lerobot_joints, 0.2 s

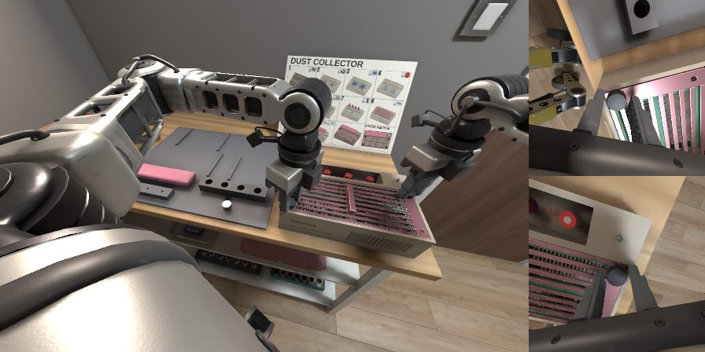R joints 93 14 -90 68 -88 92 2, 526 -51 911, 0 -1 -100, 80 -60 0, 31. L joints 91 49 -87 128 93 -93 -16, 335 154 911, 0 0 -100, 100 -10 0, 31. Torso joints 345. Base. Head 37 44. Camera 105 50 1222, 57 44 -69, 61 -79 0
{"right_j1.pos": 92.6, "right_j2.pos": 13.6, "right_j3.pos": -90.1, "right_j4.pos": 68.3, "right_j5.pos": -88.0, "right_j6.pos": 91.8, "right_j7.pos": 1.5, "right_grip.pos": 28, "left_j1.pos": 91.1, "left_j2.pos": 48.9, "left_j3.pos": -86.7, "left_j4.pos": 128.0, "left_j5.pos": 93.0, "left_j6.pos": -92.8, "left_j7.pos": -16.4, "left_grip.pos": 28, "t1.pos": 345.1, "forward.pos": 0.0, "left.pos": 0.0, "turn_left.pos": 0.0, "pan.pos": 37.4, "tilt.pos": 43.9}

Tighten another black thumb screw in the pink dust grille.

{"right_j1.pos": 92.3, "right_j2.pos": 13.7, "right_j3.pos": -89.6, "right_j4.pos": 68.4, "right_j5.pos": -88.3, "right_j6.pos": 91.9, "right_j7.pos": -27.1, "right_grip.pos": 28, "left_j1.pos": 90.8, "left_j2.pos": 48.8, "left_j3.pos": -86.4, "left_j4.pos": 128.0, "left_j5.pos": 92.9, "left_j6.pos": -93.1, "left_j7.pos": 9.4, "left_grip.pos": 28, "t1.pos": 345.5, "forward.pos": 0.0, "left.pos": 0.0, "turn_left.pos": 0.0, "pan.pos": 37.4, "tilt.pos": 43.9}
